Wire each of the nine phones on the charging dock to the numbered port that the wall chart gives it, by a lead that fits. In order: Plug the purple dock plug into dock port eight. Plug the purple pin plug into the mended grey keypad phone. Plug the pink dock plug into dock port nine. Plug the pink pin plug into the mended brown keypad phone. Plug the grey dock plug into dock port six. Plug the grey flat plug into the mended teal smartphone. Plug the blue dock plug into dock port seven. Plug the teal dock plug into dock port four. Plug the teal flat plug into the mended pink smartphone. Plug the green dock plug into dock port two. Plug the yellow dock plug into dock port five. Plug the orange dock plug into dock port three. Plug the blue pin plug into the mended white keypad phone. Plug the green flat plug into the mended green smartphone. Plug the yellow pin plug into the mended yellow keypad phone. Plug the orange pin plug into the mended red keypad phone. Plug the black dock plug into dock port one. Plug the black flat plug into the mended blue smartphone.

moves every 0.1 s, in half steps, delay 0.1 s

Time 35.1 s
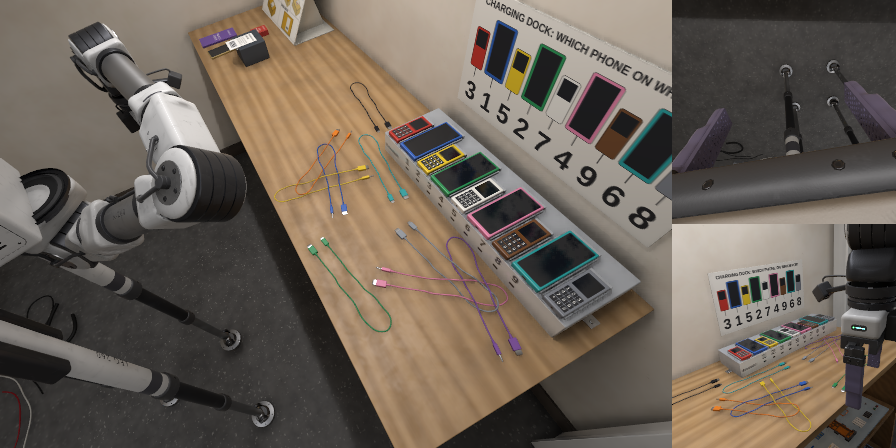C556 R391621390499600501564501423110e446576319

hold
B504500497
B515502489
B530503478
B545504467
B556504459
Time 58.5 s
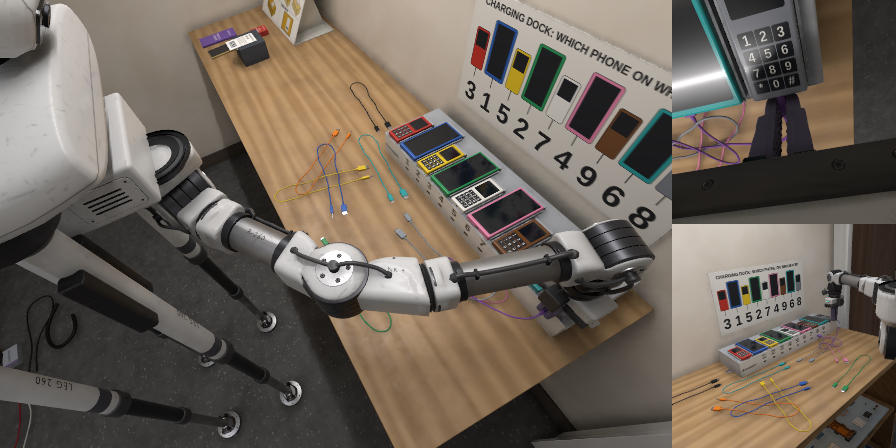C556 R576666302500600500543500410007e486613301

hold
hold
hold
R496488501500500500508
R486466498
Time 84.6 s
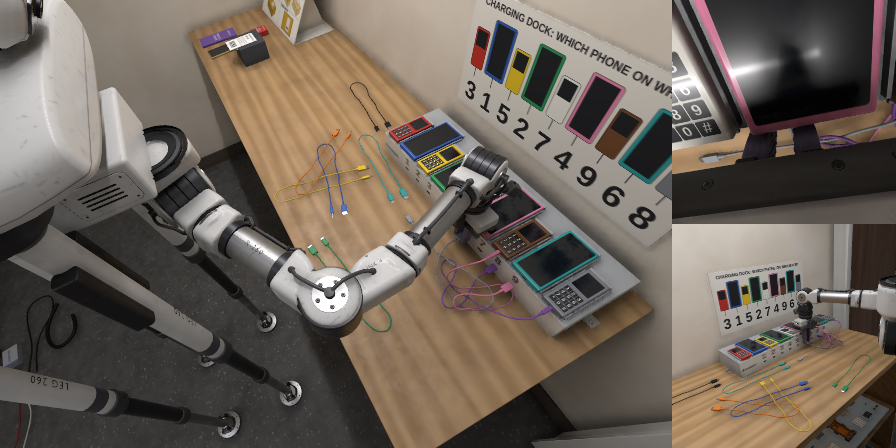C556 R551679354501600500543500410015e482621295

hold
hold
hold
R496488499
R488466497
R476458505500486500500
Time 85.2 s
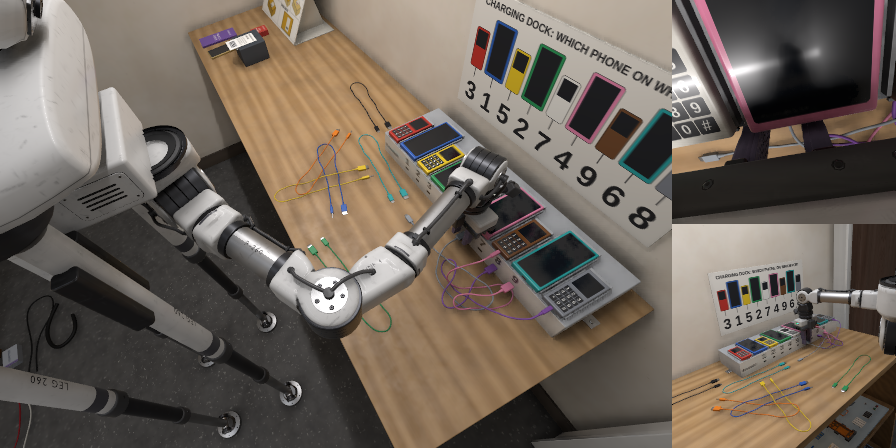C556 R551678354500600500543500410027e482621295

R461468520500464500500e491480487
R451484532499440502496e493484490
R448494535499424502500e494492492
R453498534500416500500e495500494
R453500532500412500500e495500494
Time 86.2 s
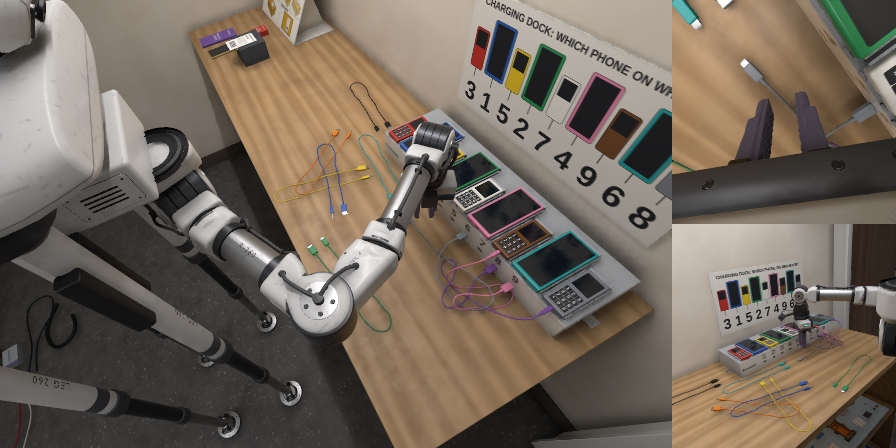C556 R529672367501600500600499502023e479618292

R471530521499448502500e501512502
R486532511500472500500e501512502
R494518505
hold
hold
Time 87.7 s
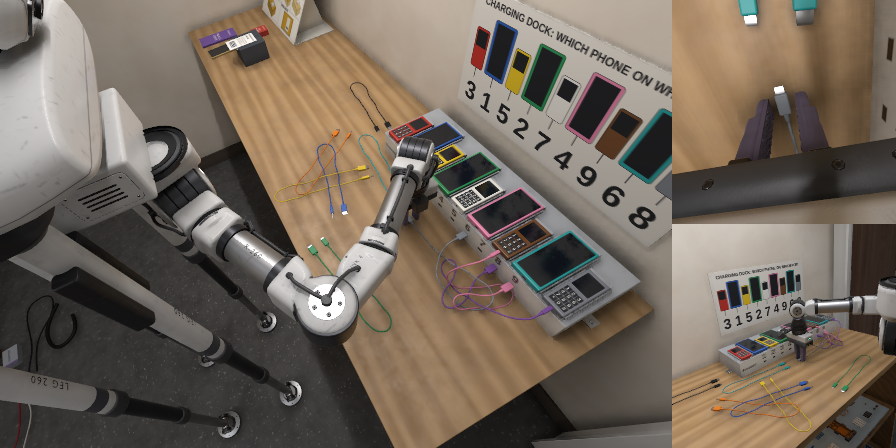C556 R524684372500600500591500542023e480624293

R500500500500500500477
hold
hold
hold
hold
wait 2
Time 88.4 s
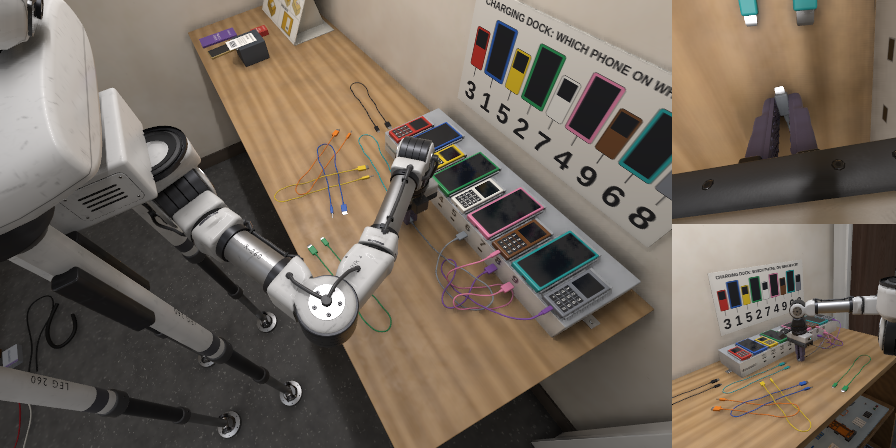C556 R524684372500600500591500542011e480624293

hold
R500472500
R504444495500504500500
R515426475500518500500e492460485
R529430452500536500500e485460479
R546440422500562500500e475466470
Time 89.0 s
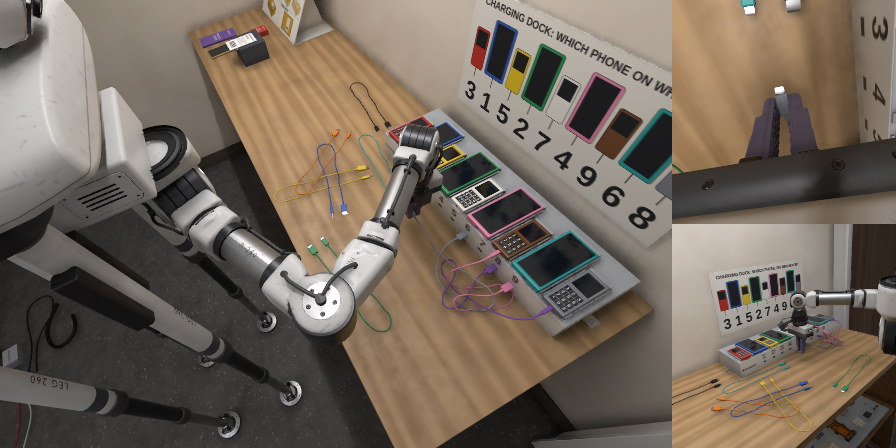C556 R525673369500600500594500535011e479619292

R558456402500582500500e470478466
R565464390500592500500e472482469
R566468388500594500500e474482476
R566470388500594500500e480480482
R566476388500592500500e487488488
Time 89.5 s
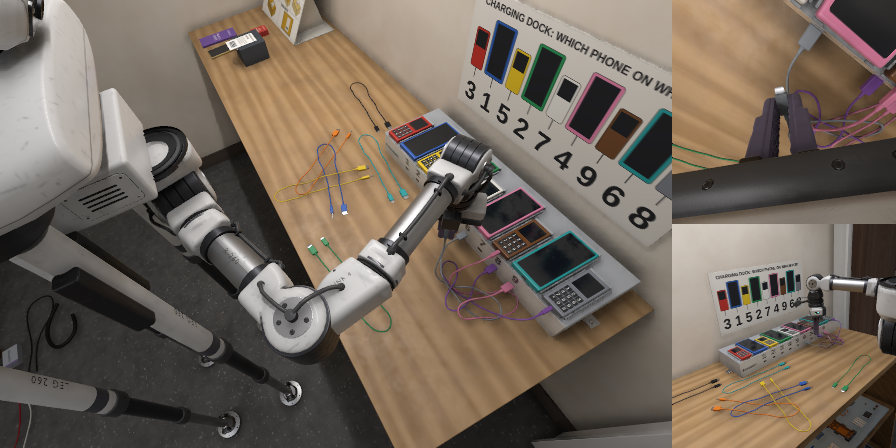C556 R540662343500600500593500462011e473613285

R566486386498590499500e492488493
R568496387498586499500e503490503
R569510407498564499500
R568518437498538499500
R560528474499516498500
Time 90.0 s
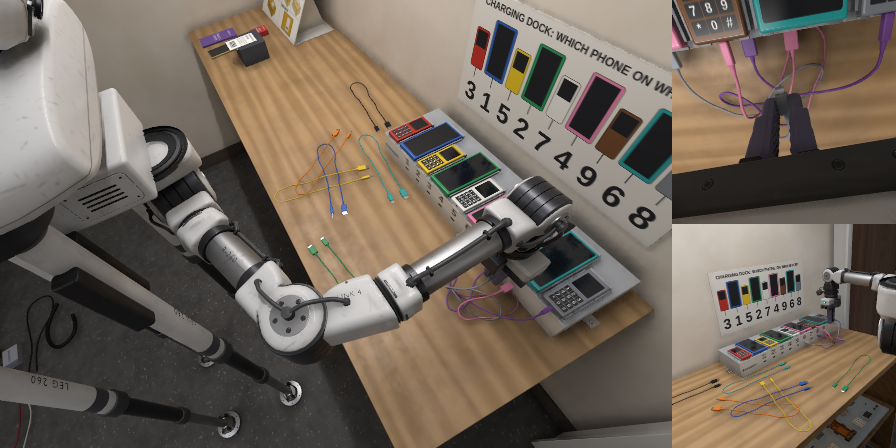C556 R557661317499600500547501412011e472611284

R548530501
R528522510
hold
R501502502500500500500
hold
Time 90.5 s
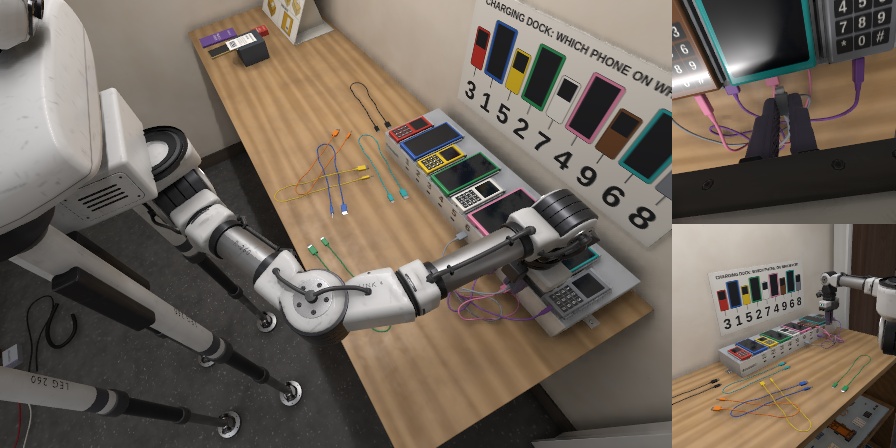C556 R565666316500600500543500410011e478613291

hold
R507500506
R512500510501502498500
R516500511
R517500507
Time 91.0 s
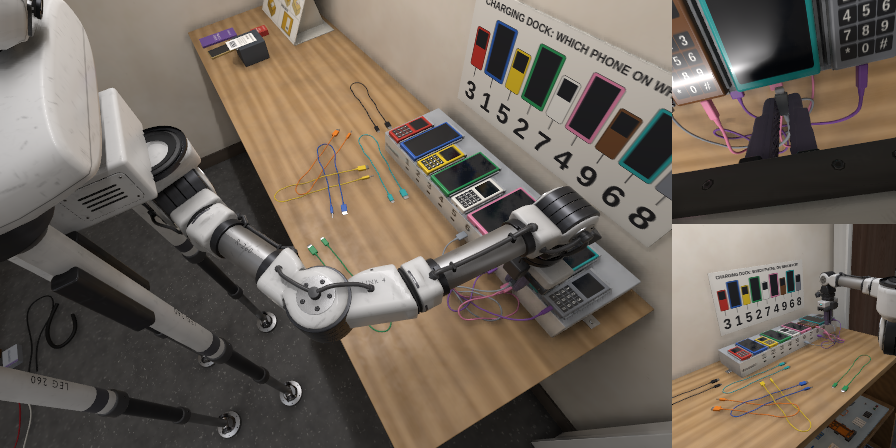C556 R567666317501600500542500409011e479613292

R517500507
R517500507
R513500506
hold
R502500501
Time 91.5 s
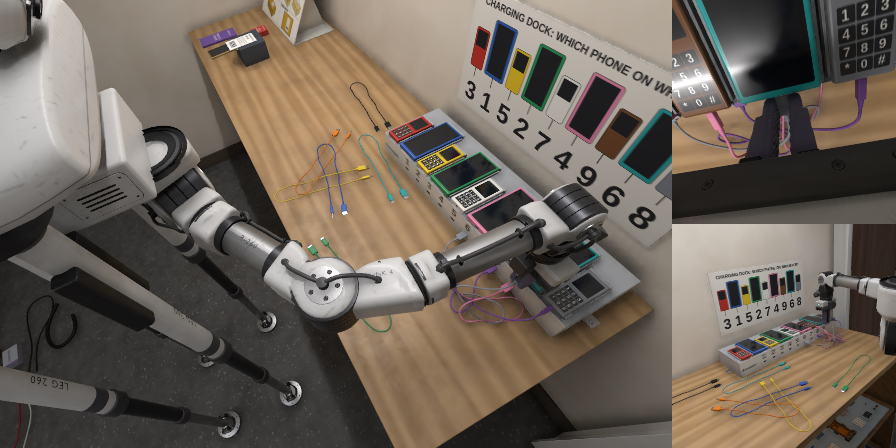C556 R569666318500600500542500409011e482614295

R498500499e495494490
R496500499
hold
hold
hold
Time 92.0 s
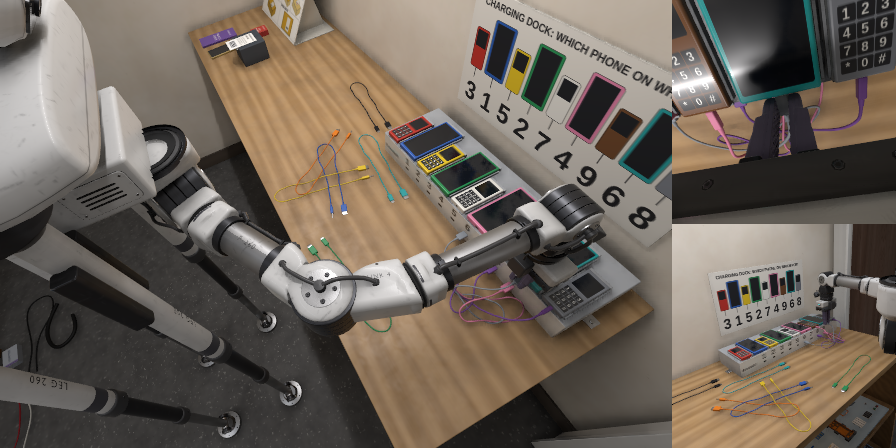C556 R569666318501600500542500409011e481613294

R498498499499500502512
hold
hold
hold
hold
R500500500
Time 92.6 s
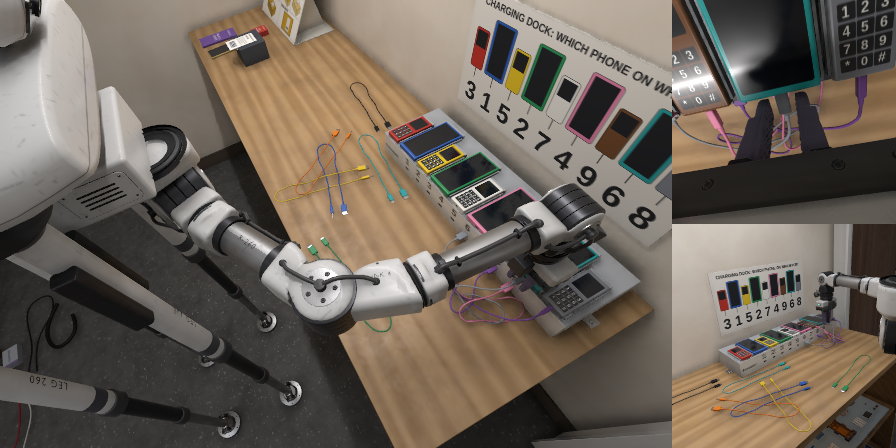C556 R568666318500600500542500409023e481613294

R496488499
R485464494
R469450485
R453458476
R454474478e462486460
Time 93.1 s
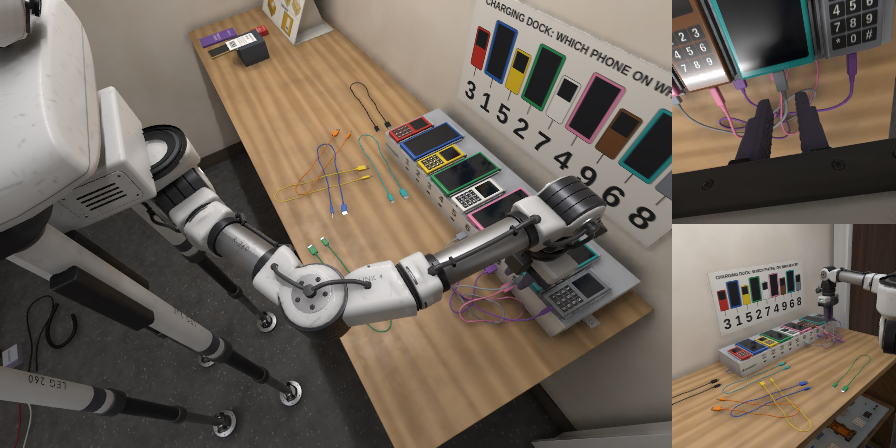C556 R564659316501600500542500409023e479610291

R474490488
hold
hold
hold
B496502500
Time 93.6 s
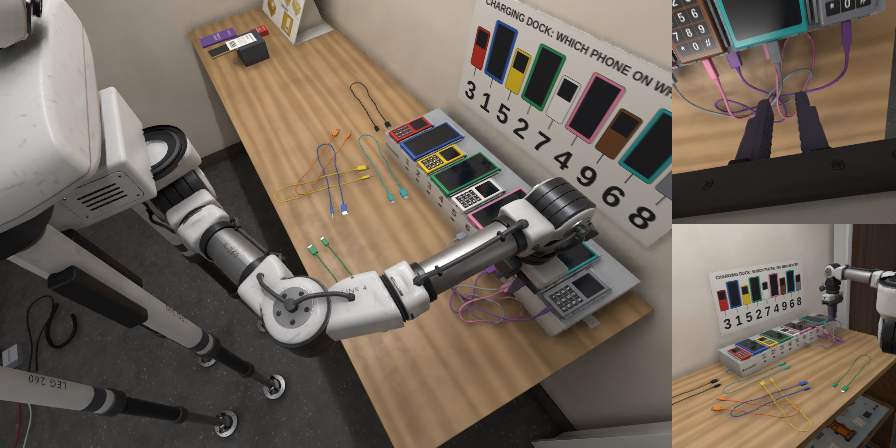C556 R560657314500600500542500409023e474609286

B488510500
B477520500
B468529500
B464532500
B466530500
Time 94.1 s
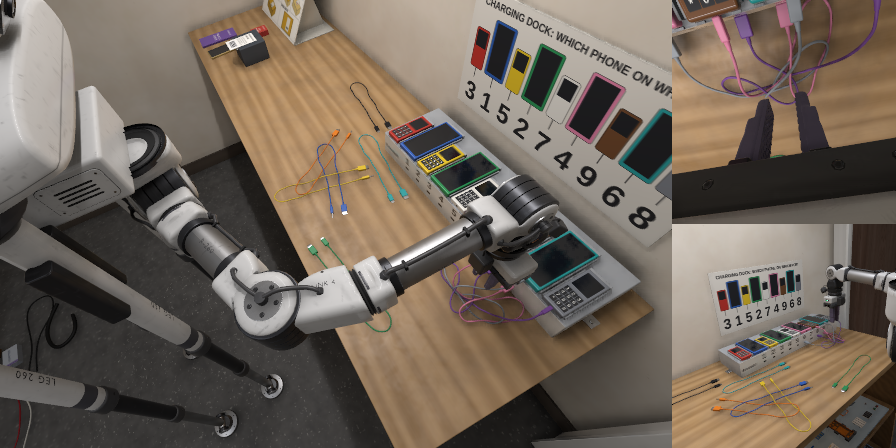C556 R547657317500600500542500409023e464609289

B474523500
B486512500
hold
hold
hold
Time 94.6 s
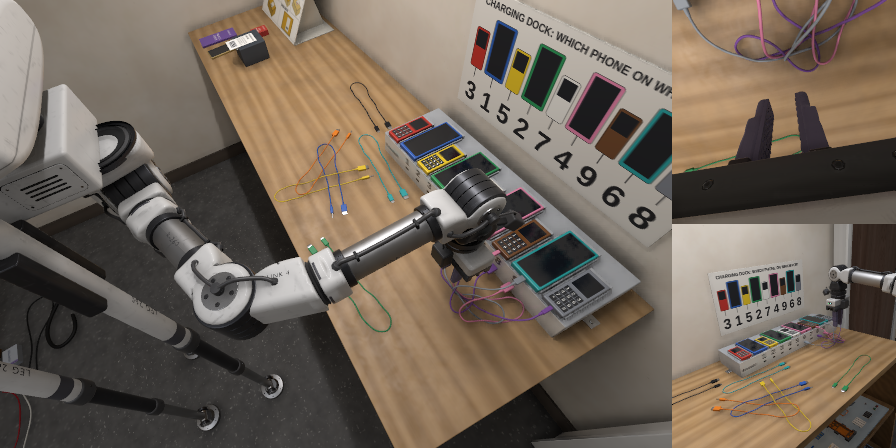C556 R535657320500600500542500409023e450609293

hold
hold
hold
R483506522500504500504
R461510547500514500500
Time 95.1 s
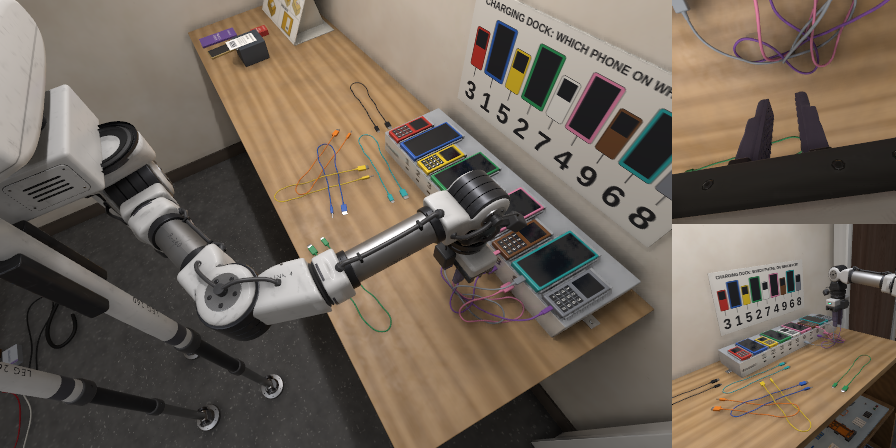C556 R536657320500600500542500409023e450609293

R439516574500536500500e482508482
R428520590500560500500
R422522598502580501500
R421520600502592501500
R422520598501596502500e502510501
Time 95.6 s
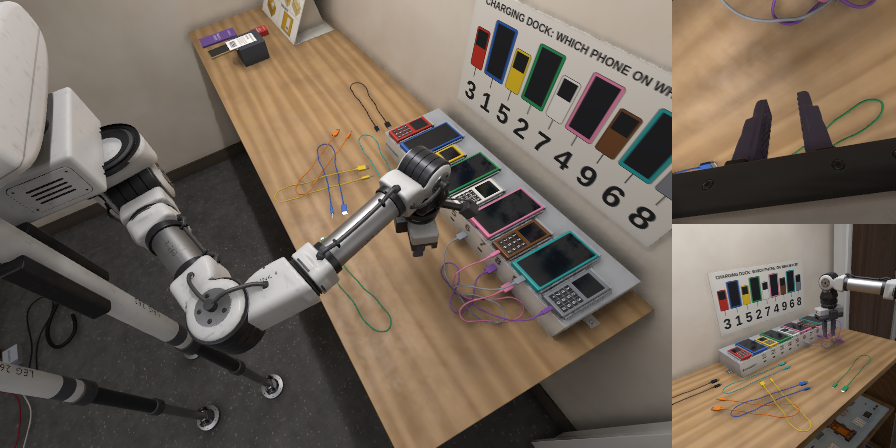C556 R519661341501600499497499400027e446612289

R422522598501596502500e507504504
R422522598502596501500
R419524599502596501500
R421520600502598501500e524516524
R422522598501596502500e532510532
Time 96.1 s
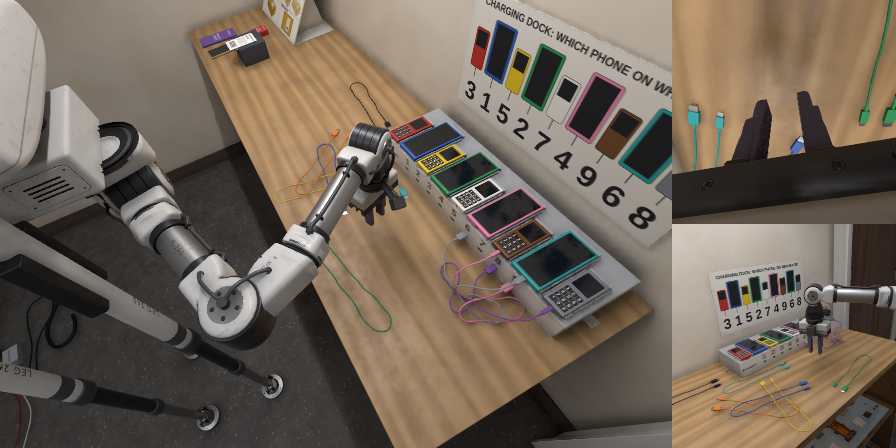C556 R499667366500600499423500436027e448615291

R425524595501584502500e536512540
R429530588502568501500e534520539
R449534562502542501500e525522534
R471542535500520500500e514520517
R490528514e505514506
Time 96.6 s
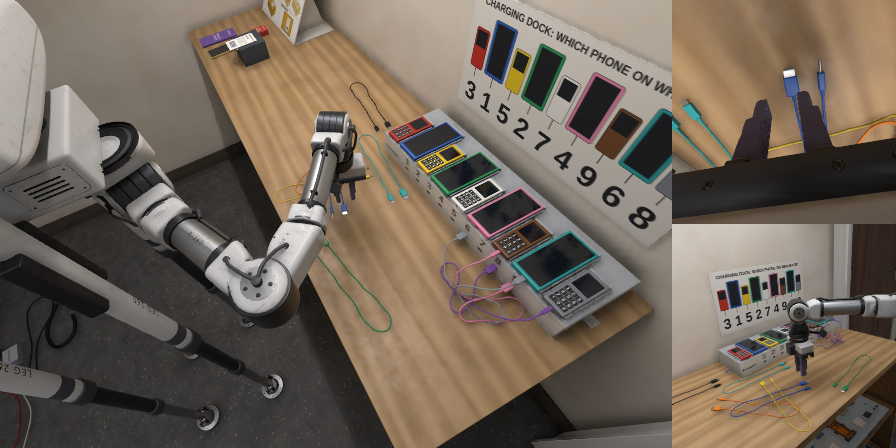C556 R483675387500600500401500489027e457619300

R497512503500502500500e501508502
hold
hold
hold
hold
R502500501
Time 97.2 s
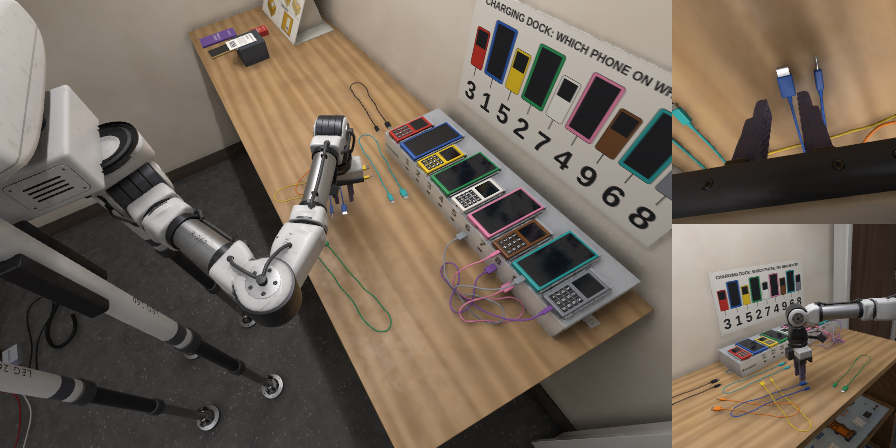C556 R482677387500600500400500490027e457620301

hold
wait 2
R496514493
R493526488
R495534490502498501500
R497530497
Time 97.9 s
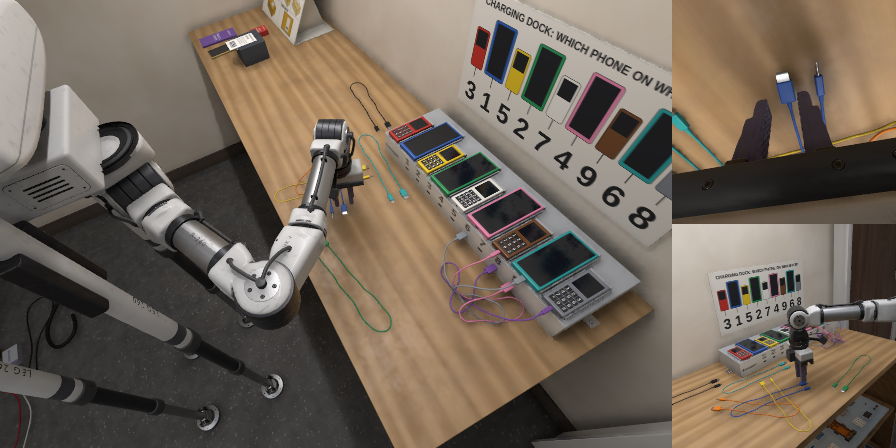C556 R482680386500600500400500490027e456622300

R500522500500500500500
R500512500
R500506500
hold
hold
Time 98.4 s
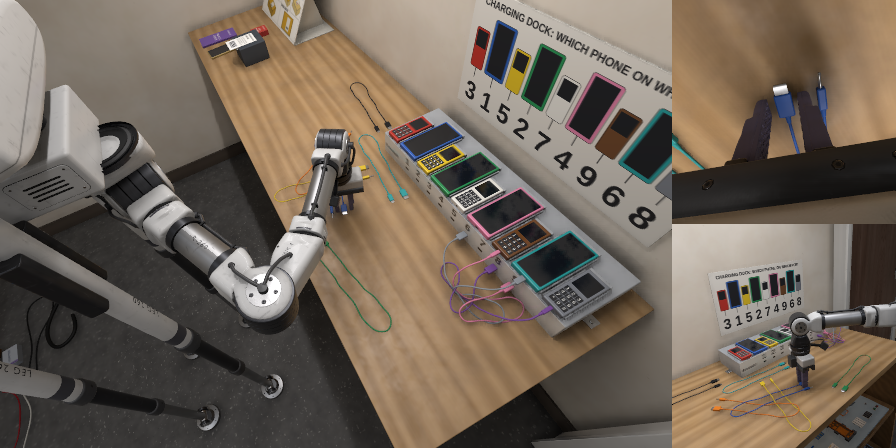C556 R482685386500600500401500490027e455625299

R500500500500500500473
hold
hold
hold
hold
hold
